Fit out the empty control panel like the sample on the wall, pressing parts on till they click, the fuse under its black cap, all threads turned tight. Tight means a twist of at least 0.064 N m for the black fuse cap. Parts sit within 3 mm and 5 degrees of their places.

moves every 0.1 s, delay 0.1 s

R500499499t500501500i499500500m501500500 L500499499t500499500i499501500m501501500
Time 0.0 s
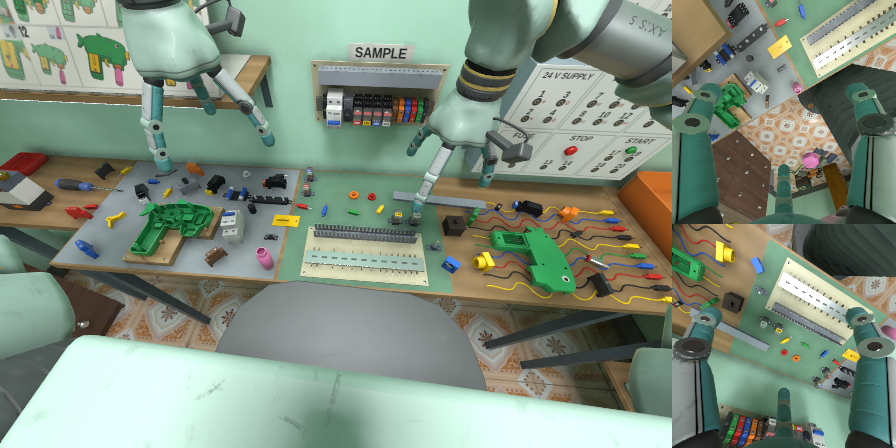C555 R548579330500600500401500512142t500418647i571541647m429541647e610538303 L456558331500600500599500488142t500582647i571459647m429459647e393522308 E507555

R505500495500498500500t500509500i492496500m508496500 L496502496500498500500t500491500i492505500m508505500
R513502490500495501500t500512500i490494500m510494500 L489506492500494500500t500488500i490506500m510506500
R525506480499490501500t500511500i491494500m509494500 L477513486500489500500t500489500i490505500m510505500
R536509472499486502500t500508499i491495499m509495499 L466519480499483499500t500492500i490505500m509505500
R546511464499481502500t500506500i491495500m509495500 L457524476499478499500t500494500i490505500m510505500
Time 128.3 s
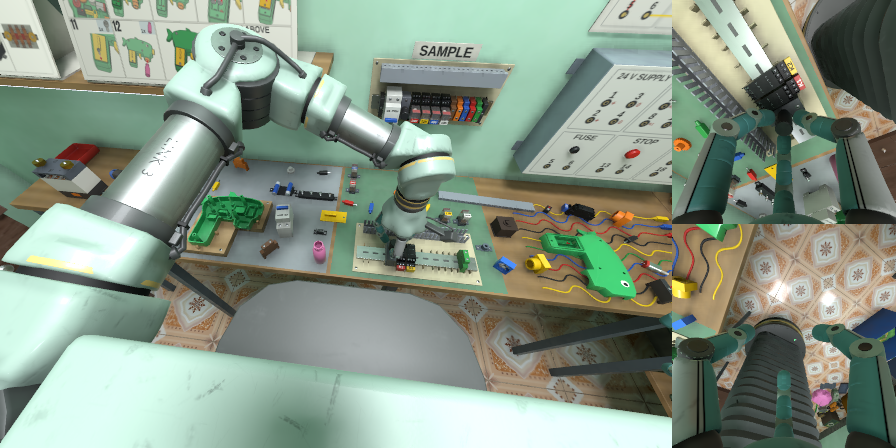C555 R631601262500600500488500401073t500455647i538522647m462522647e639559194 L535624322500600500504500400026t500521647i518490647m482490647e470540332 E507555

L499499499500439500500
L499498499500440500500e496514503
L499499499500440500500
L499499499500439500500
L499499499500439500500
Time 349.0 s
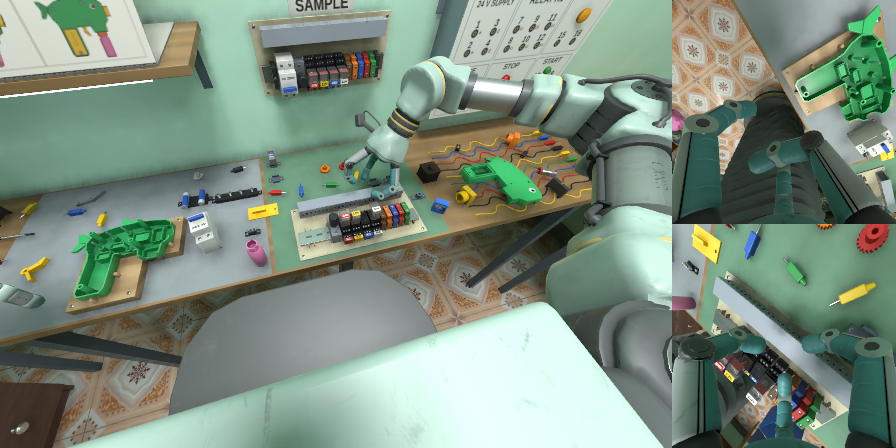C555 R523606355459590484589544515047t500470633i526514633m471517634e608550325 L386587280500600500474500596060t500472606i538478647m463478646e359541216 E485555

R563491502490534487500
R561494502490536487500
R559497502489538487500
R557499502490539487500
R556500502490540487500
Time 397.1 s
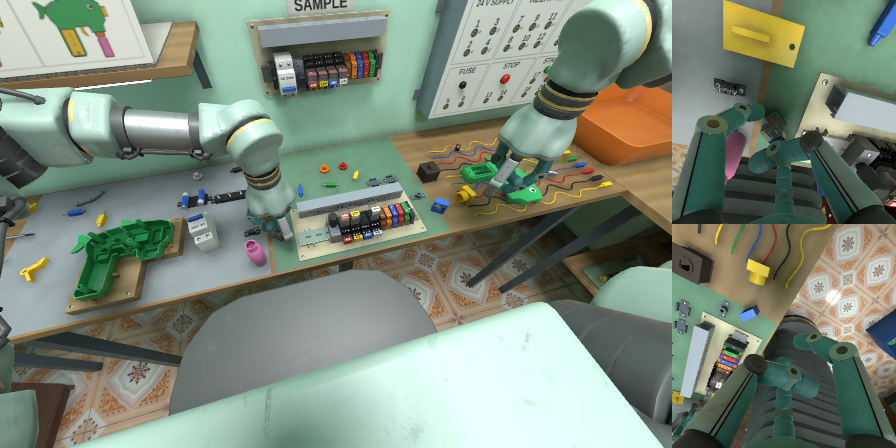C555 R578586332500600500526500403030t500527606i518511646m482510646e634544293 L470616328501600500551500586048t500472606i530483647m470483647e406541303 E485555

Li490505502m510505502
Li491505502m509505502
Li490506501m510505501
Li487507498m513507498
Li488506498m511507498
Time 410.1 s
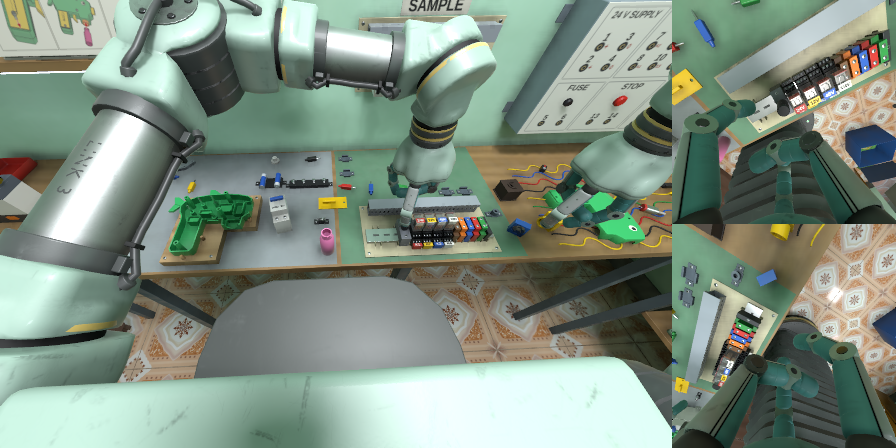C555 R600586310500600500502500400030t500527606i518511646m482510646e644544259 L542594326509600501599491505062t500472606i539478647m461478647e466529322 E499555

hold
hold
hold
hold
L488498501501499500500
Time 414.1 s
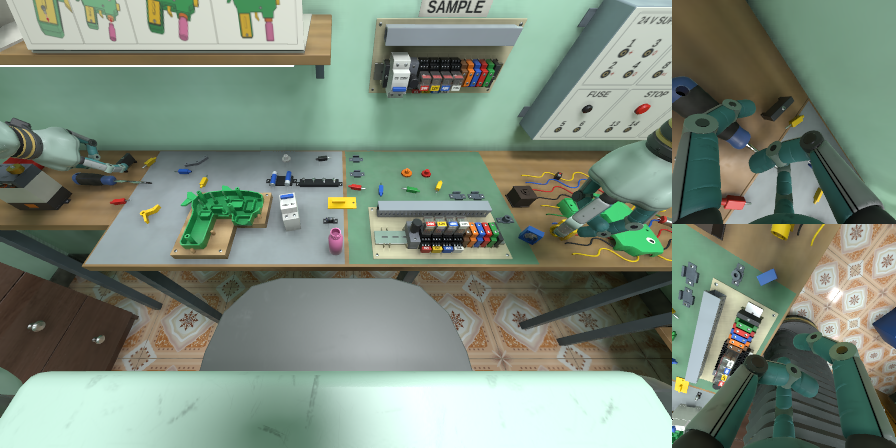C555 R602586309500600500500500400030t500527606i518511646m482510646e645544257 L348608379509573568509432572062t500472606i539478647m461478647e363557272 E500555

hold
hold
hold
hold
L502498499
hold
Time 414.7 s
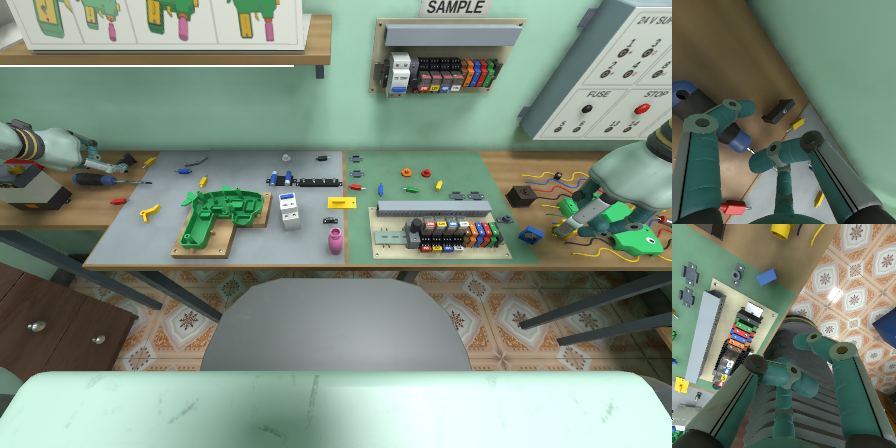C555 R602586309500600500500500400030t500527606i518511646m482510646e645544257 L348608380509573568509431572062t500472606i539478647m461478647e363557272 E500555

L502498499
hold
hold
Li486507500m514508500
hold
Li487507500m514508500
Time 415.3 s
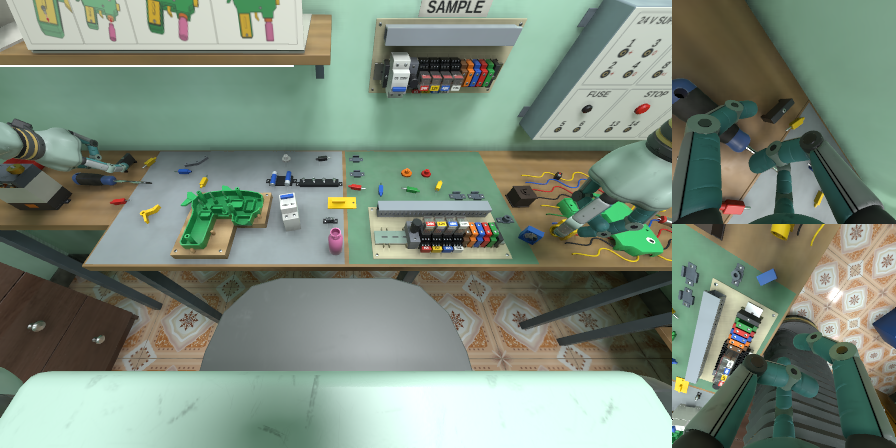C555 R602586309500600500500500400030t500527606i518511646m482510646e645544257 L349608380509573568509431572054t500472606i533481647m467481647e363557272 E500555

Li489506499m510506499
hold
hold
hold
hold
hold
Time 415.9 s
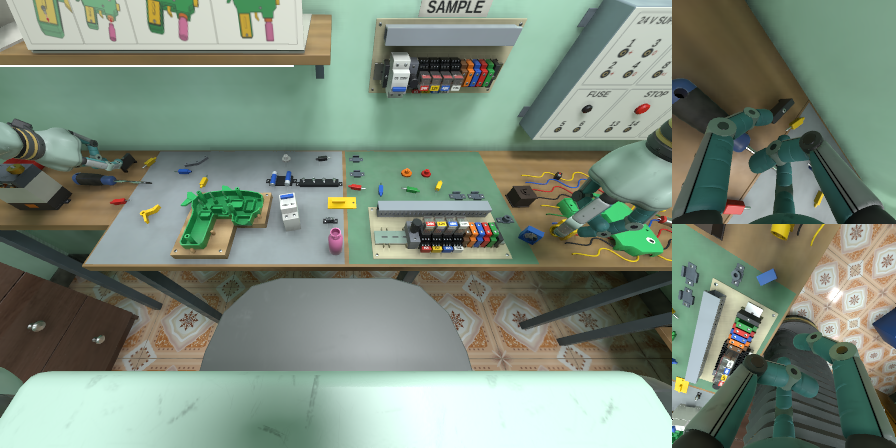C555 R602586309500600500500500400030t500527606i518511646m482510646e645544257 L349608380509573568509431572033t500472606i520488646m480489647e363557272 E500555

L502506508499500500500
L503512517
L504517521
L502515517
L501509509
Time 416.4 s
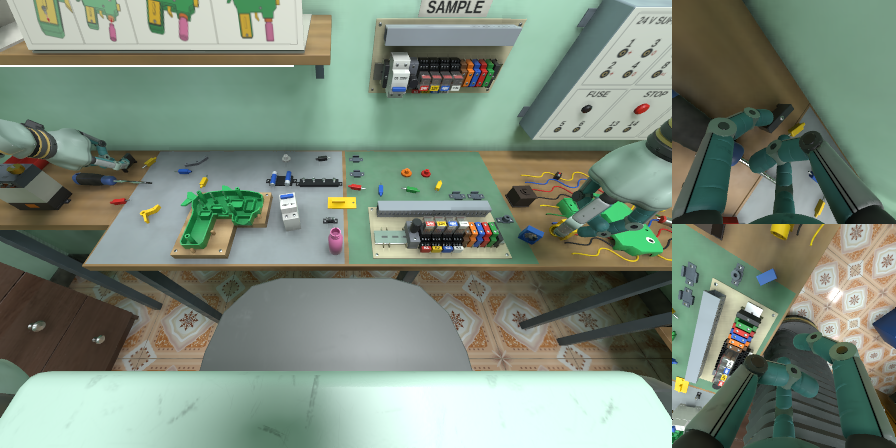C555 R602586309500600500500500400030t500527606i518511646m482510646e645544257 L349613385509574567509432573033t500472606i520488646m480489647e367560280 E500555

hold
L500499499
hold
hold
Li491505500m509505500
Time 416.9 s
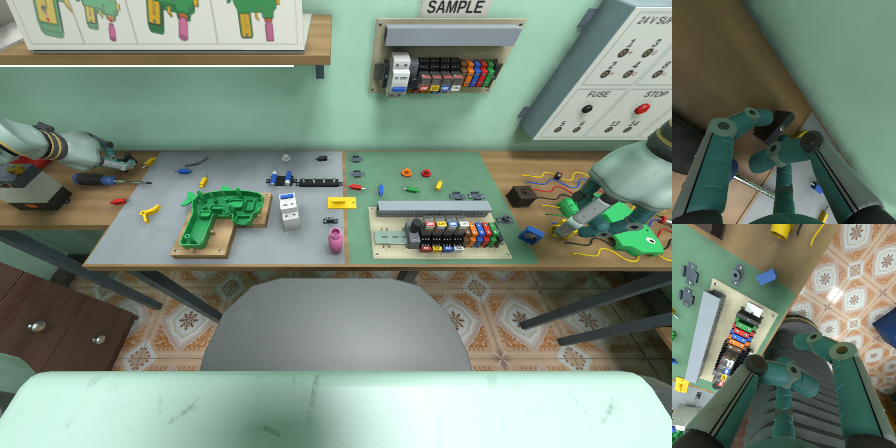C555 R602586309500600500500500400030t500527606i518511646m482510646e645544257 L349615387509573567509432573033t500472606i520488646m480489647e368561282 E500555

Li490506500m511506500
Li490507499m511506499
Li490507497m511506497
Li488507496m512506496
Li486506495m515507494
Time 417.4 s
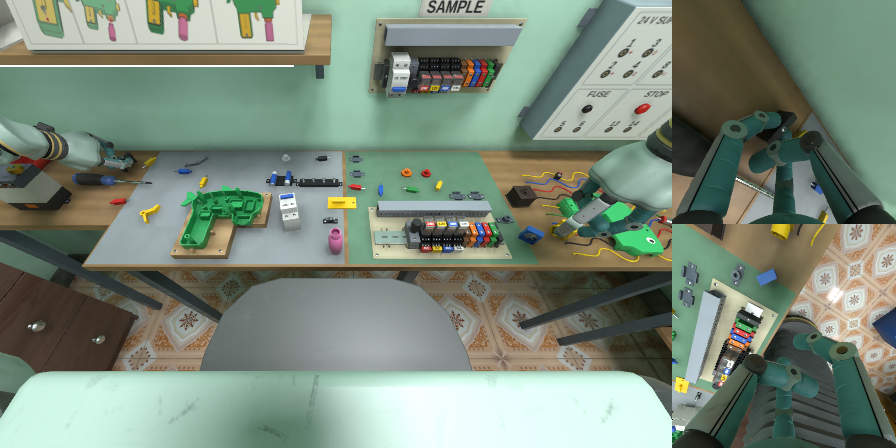C555 R602586309500600500500500400030t500527606i518511646m482510646e645544257 L349615387509573567509432573018t500472606i511496647m489496647e368561282 E500555

Li484504494
Lm514503494
hold
hold
L501490498
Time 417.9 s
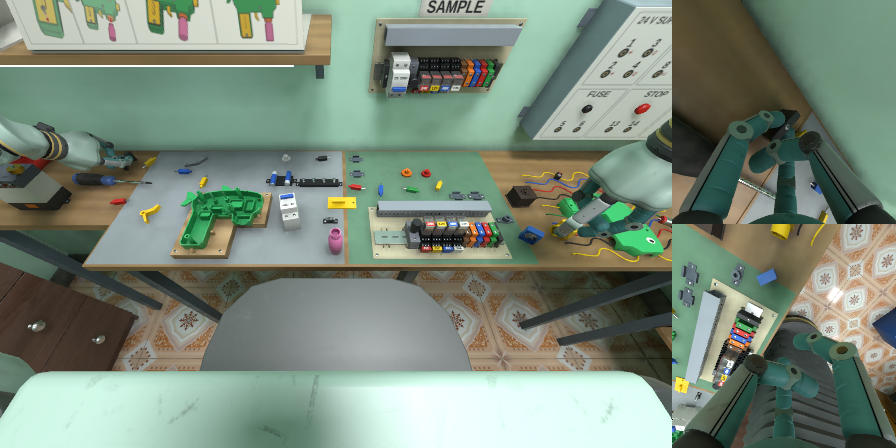C555 R602586309500600500500500400030t500527606i518511646m482510646e645544257 L349615387509573567509432573017t500472606i510498648m489499648e368561282 E500555

L501481495
L505470484501500500500
L512465473
L530467468502499500500
L547472469502499500500
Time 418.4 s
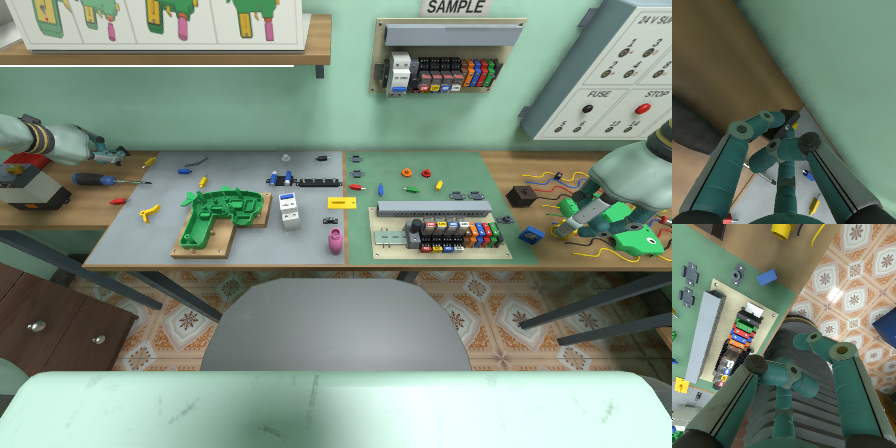C555 R602586309500600500500500400030t500527606i518511646m482510646e645544256 L352605381508573568509432572017t500472606i510498648m489499648e363555270 E500555

L562478474501499500500e491490471
L568481478499499499500e496490485
L572484482496499499500
L572487482495499500500
L572491482495499500500
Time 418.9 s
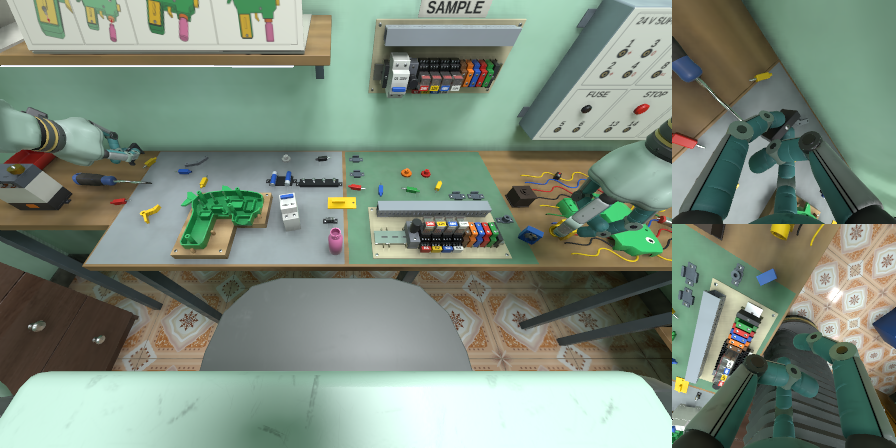C555 R602586309500600500500500400030t500527606i518511646m482510646e645544257 L380596371507574567508432573017t500472606i510498648m489499648e360551263 E500555

L572494481496499500500
L572496481496499500500
L572496480496498500500
L572495481496498500500e517486538
L572494481495498500500e522482544
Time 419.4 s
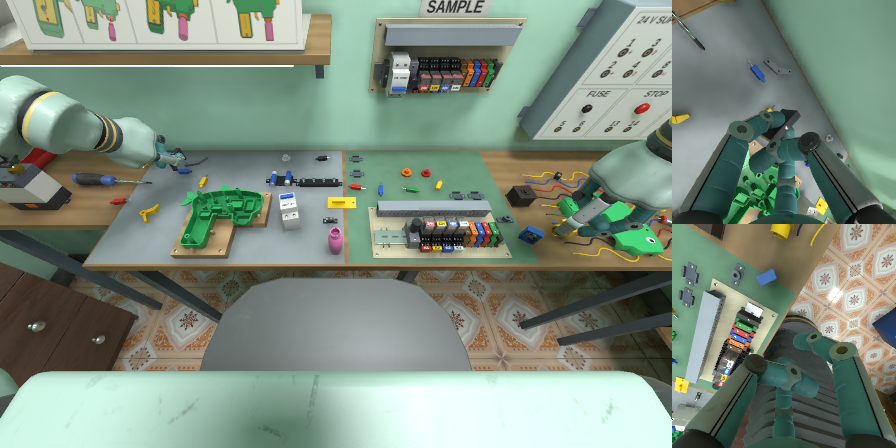C555 R602586309500600500500500400030t500527606i518511646m482510646e645544257 L412594363505578563506437577017t500472606i510498648m489499648e364548274 E500555

L571494482495498500500e527481548
L571495481495498500500e534482552
L571496481495498500500e541481554
L571495480496498500500e548480554
L571495480496498500500e555480553
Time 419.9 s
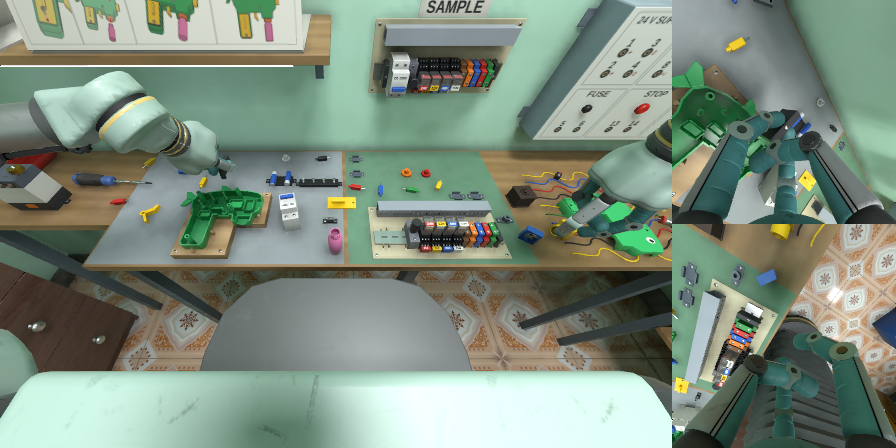C555 R602587309500600500500500400030t500527606i518511646m482510646e645544257 L441593355503582558504442581017t500472606i510498648m489499648e375541292 E500555

L571495479497499500500e561482550
L571496478497499500500e566484547
L570498477e571487542
L569502476500499499500
L568505474501499499500
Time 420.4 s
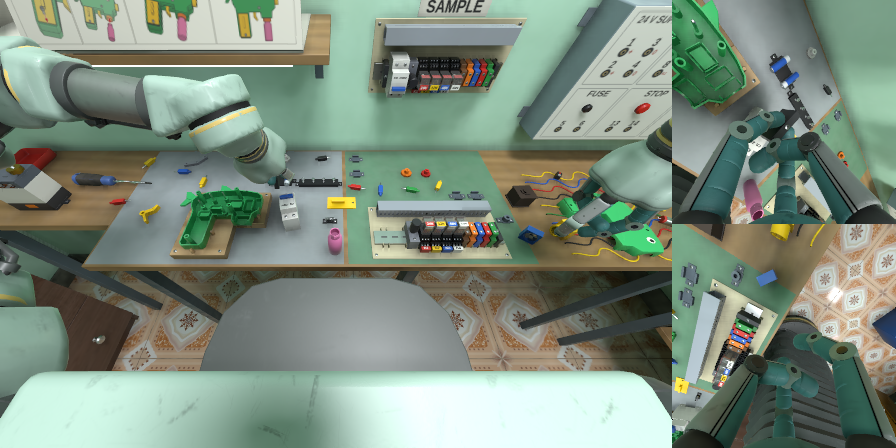C555 R602586309500600500500500400030t500527606i518511646m482510646e645544257 L476592345501584554502446584017t500472606i510498648m489499648e409531317 E500555

L568508473501499499500
L567509472501499499500
L567510473502499499500
L567510473
L565512474501499499500e581504499
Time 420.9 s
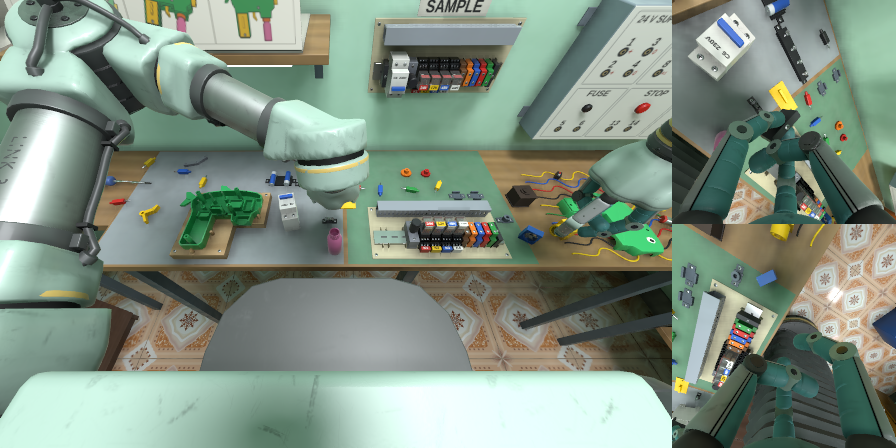C555 R601586309500600500500500400030t500527606i518511646m482510646e645544257 L507596334501583556500444583017t500472606i510498648m489499648e447531326 E500555

L562515475501499499500e575501493
L547521480
L531526486
L514526493
L505522497
